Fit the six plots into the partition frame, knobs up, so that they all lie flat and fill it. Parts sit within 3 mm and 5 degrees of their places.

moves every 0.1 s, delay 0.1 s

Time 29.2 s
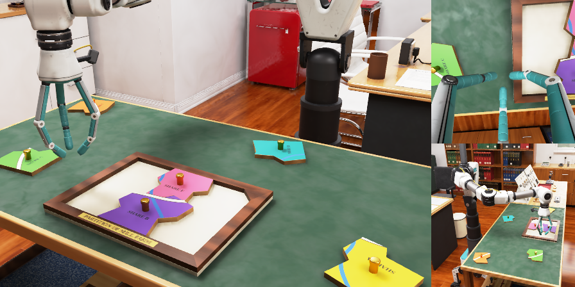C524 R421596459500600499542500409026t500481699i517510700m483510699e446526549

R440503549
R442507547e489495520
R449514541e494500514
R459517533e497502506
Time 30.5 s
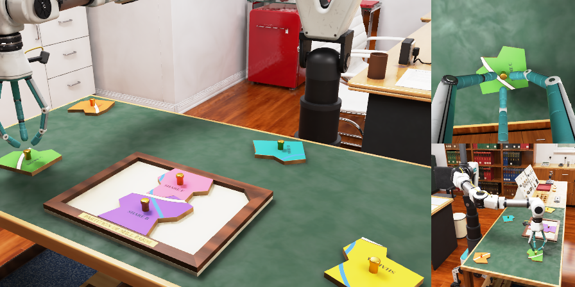C524 R390603483500600500542500409026t500481699i517510700m483510699e440525562

R502521500
R502521500
R501514501
hold
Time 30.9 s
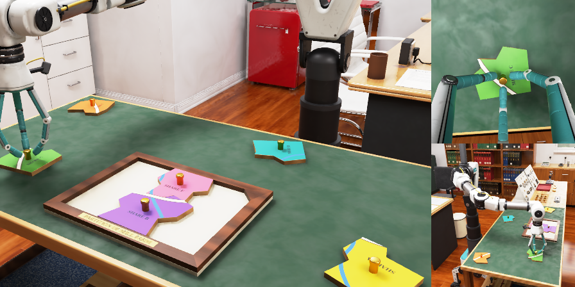C524 R390609483500600500542500409026t500481699i517510700m483510699e441528561

hold
R502499501
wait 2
R502499501t500504500i496497500m504498500
R503500501
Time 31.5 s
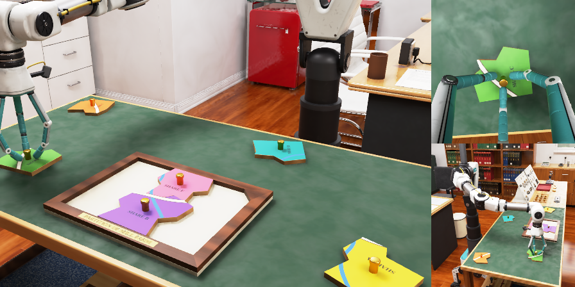C524 R390611483500600500542500409026t500481699i517510700m483510699e442529560

Rt500504500i495497500m504498500
Rt500504500i495497500m504498500
Rt500504500m504498500
R502496500t500510497i487493495m512493495
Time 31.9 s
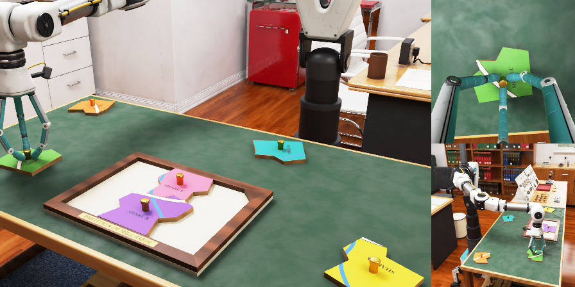C524 R390611483500600500542500409013t500487699i510506700m489507699e442529561

R503481500500502500500t500522491i472484485m528483486
R506464497500505500500t500518492i475486487m525486488
R517454488500517500500t500518492i475485487m526485487
R529456478500531500500t500522491i470483484m531482484
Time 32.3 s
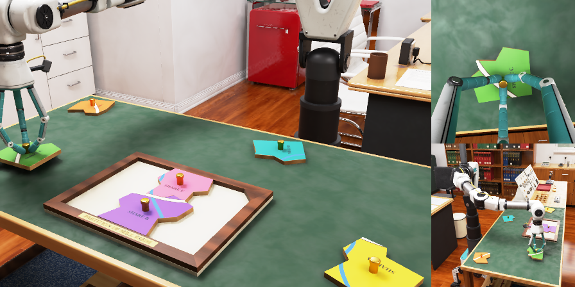C524 R391605482500600499539500408007t500491698i508505699m491506699e441528561

R541470467501542500500t500525489i466480480m535479480e508494480
R548482460500548500500t500528487i463479478m538478478e511500475
R553492457500550500500t500527487e514503470
R554496457500550499500t500527488
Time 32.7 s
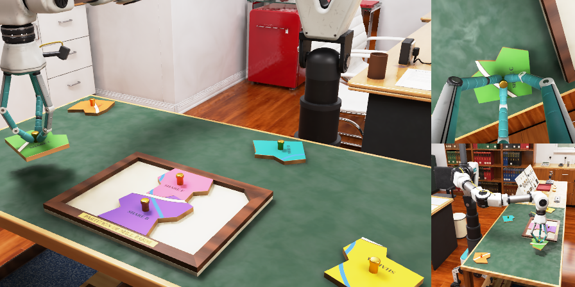C524 R403596472499600500495500400006t500491697i508505698m491506699e442525557

R554498457500550499500t500527488i462478477m539476477
R554498457500551500500t500528487i460477476m540475475
R554499457500551500500
R554499457500551500500i460478476m540476475
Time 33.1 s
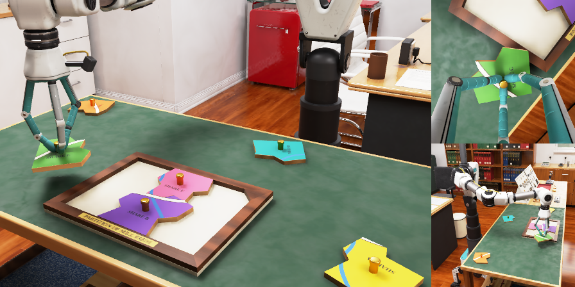C524 R419596458500600500443500418006t500491697i508505698m491506698e448527547

R554503457499550500500e529505460
R551508459499546500500
R541518467499534500500
R529526478500521500500
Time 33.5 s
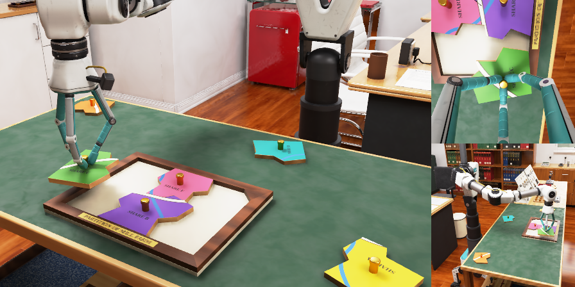C524 R436598444500600500409500458006t500492697i508505698m491506698e457529535

R516523489
hold
hold
R502500501499500501500
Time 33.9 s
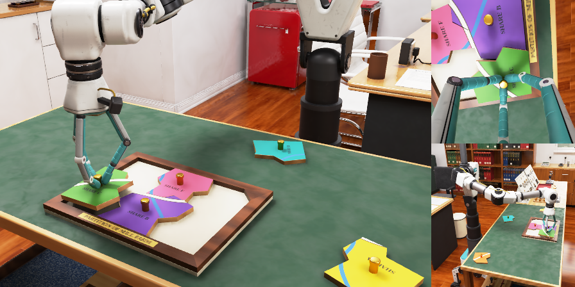C524 R441605440500600500405501470006t500492697i508505698m491506698e463532530

hold
hold
R501498501500500500500
hold
hold
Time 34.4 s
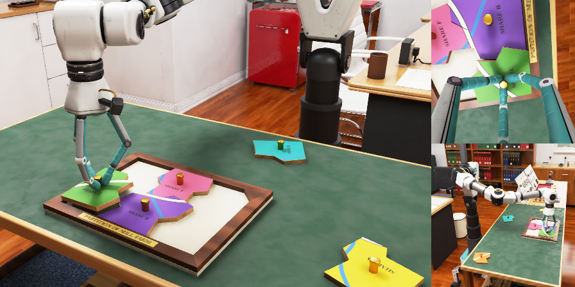C524 R441605440500600500405500470006t500492697i508505698m491506698e463533530

Ri460478475m541476474
hold
hold
R501499500500499500500
R501500500500499499500i459478474m542475473
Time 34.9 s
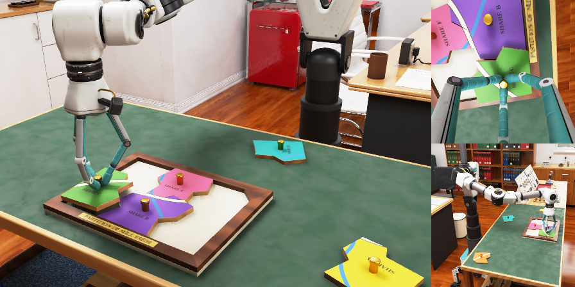C524 R441605440500600500405500470006t500492697i508505698m491506698e463533530

R500502500
R499502500
R499501500
R499502500
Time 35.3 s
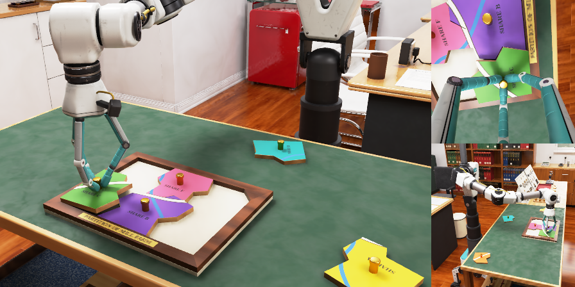C524 R440606440501600500405501469006t500492697i508505698m491506698e464533529

R501504500500500501500
R502507501t500529487i458478474m543475472
R502509501t500531486i457478473m545475471
R502507501500500501500t500533484i455477471m546474469
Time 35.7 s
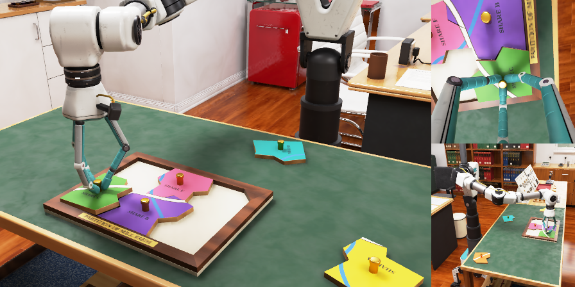C524 R440608440501600500405501469006t500491697i507504698m491505698e464533529

hold
hold
hold
R501500501t500525489i465482480m536479479
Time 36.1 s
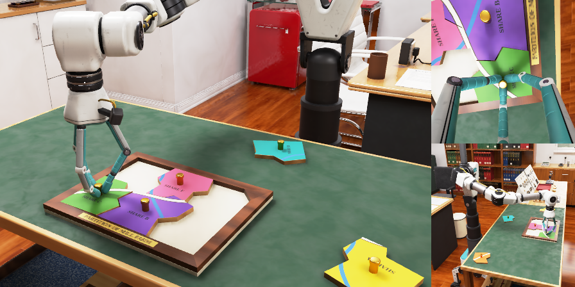C524 R441609440500600500405500469006t500491697i507504698m491505698e465534529

Rt500509497i487494495m513492495
Rt500499500i500500501m499500500
Rt500499500i501501500m499501500
Rt500499500i501501500m499501500
R502497501t500499499i501501499m499501500
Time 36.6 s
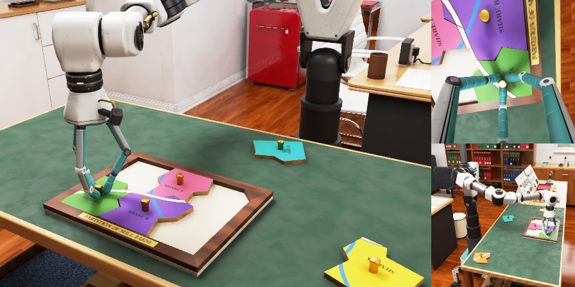C524 R440609439500600500405500469011t500488698i510505699m489506699e465534529

R503482501t500496500i505503500m496503500
R506466503500499500500t500493501i506504500m495503500
R521458511500493500500i505503501m496502501e481490516
R539462523500486500500
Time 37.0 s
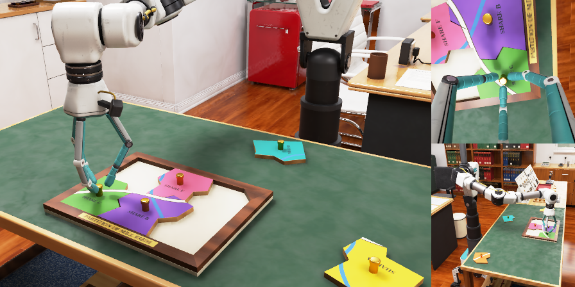C524 R441604440500600500405500468022t500482698i515509699m485509699e464533530

R555475533500479500500t500500501i501501501m499501501
R565487539500474500500t500500501
R569494541501472500500
R572498543501470499500
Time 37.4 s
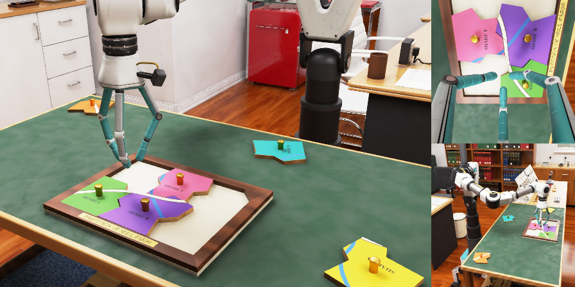C524 R457596449499600499415499448026t500481699i517510700m484510700e455535540

R572498543501470499500e490512523
R573499542501470499500e490502518
R572499542501470499500e490495513
R572500542501470499500e493496509
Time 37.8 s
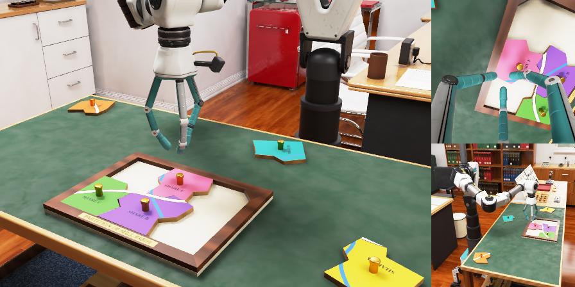C524 R480596462499600499436499423026t500481699i517510700m484510700e451539548

R572500543502470499500e498500504
R572500543501470499500e498493499
R572500543501470499500e501492494
R571500542501470499500e504496490
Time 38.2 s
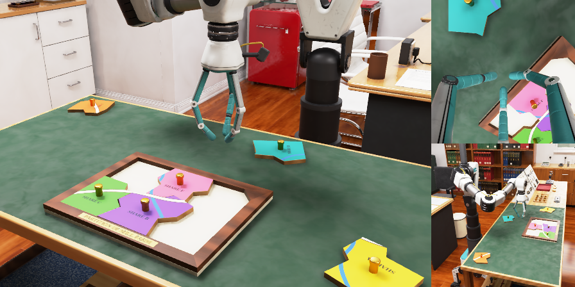C524 R502596476499600499465499407026t500481699i517510700m484510700e450538550

R571503542501471499500e511505486
R569508541501472500500e515511484
R560515536501479500500
R548519528501485500500
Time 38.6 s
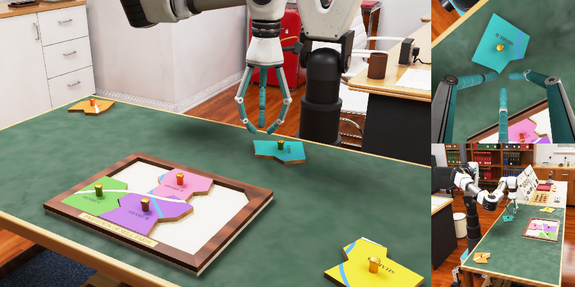C524 R524597489499600499496499400026t500481699i517510700m484510700e452538546

R531516518
hold
R507503504500499499500
hold
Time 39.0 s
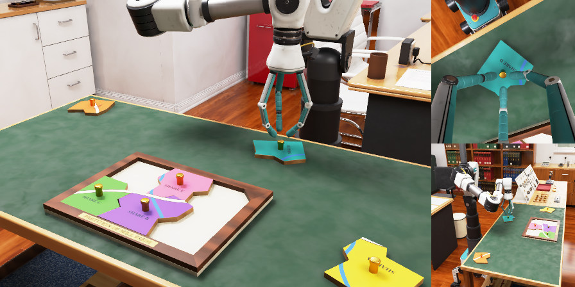C524 R534602495499600500505500400026t500481699i517510700m484510700e457542542

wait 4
R501500500
hold
hold
R501508500
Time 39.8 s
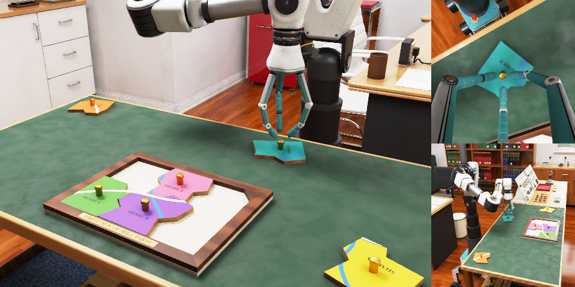C524 R534602495500600500505500400026t500481699i517510700m484510700e457543543

R501517501
R501523501
R501522501
R502515500
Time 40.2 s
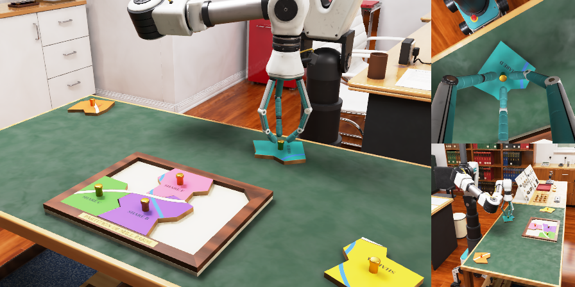C524 R534607495500600500505500400026t500481699i517510700m484510700e457545544

R502508500
hold
hold
hold
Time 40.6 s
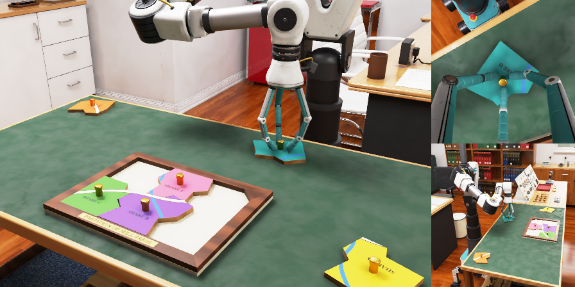C524 R534611495500600500505500400026t500481699i517510700m484510700e458547545

hold
R501500501t500505500i495497500m505497500
R502500502
Rt500505500i495497500m505497500
Rt500501500i499499500m501499500
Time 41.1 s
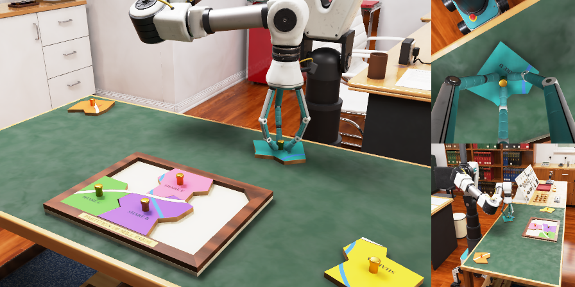C524 R534611495500600500505500400016t500485699i512507700m488508700e458547545

Rt500511496i486492494m514491494
R501497500t500502500i498499500m502498500
R501485500t500508498i489494496m511494496
R501472500t500520492i474485487m527485487
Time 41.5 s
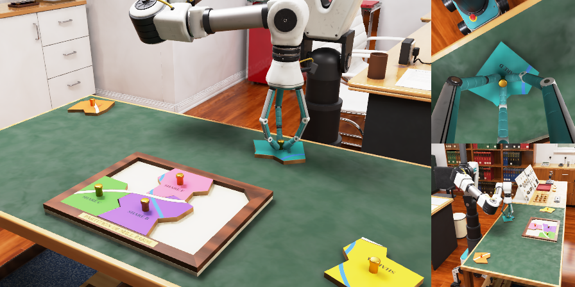C524 R534611495500600500505500400010t500488699i510506699m490506700e458547545

R501462500t500530485i462478477m539478477e494476490
R502461501t500525489i468481482m532481482e491464488
R502470500t500521491i471482484m529482484e492467490
Rt500522491i469480483m531480482
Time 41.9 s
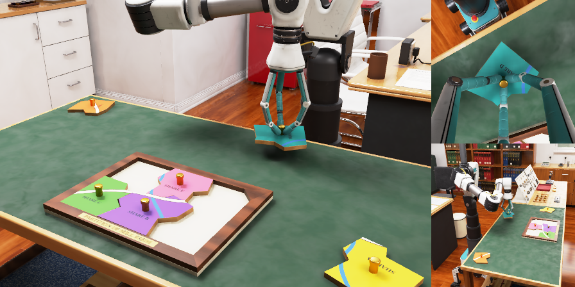C524 R534600495500600500505500400006t500491697i508506699m492506699e456541542

R501493501i469480482m532480481
R501497501
Rt500523490i468480481m533480481
Rt500524490i467480481m533479481
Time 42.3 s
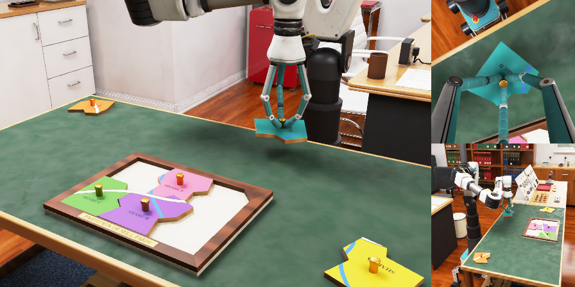C524 R534598495500600500505500400006t500491698i508505699m492506699e455536540

Rt500525489i466479480m534479480 B500501500
Rt500526488i465479479m535478479 B500508500
B500519500
B500533500
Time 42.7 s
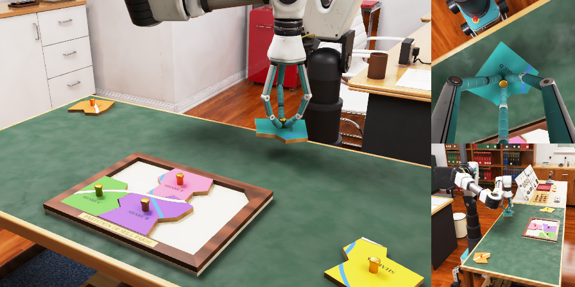C524 R535597495501600500505500400006t500491697i508505698m492505699e456536540

Ri464478479m536478478 B500545500
Rt500528488i463477478m537477477 B500555500
B500560500
B500562500
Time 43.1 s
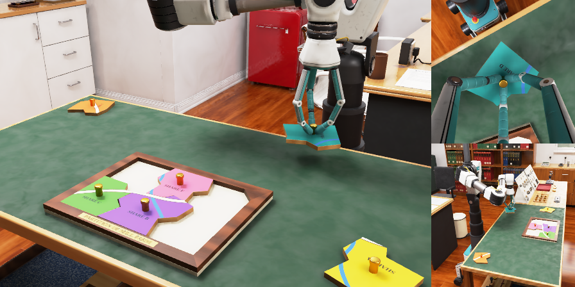C524 R553597484500600500505500400006t500491697i508505698m492505699e473536529

B500561500
B500558501
Rt500526488i464478478m536478478 B500551501
B500542500
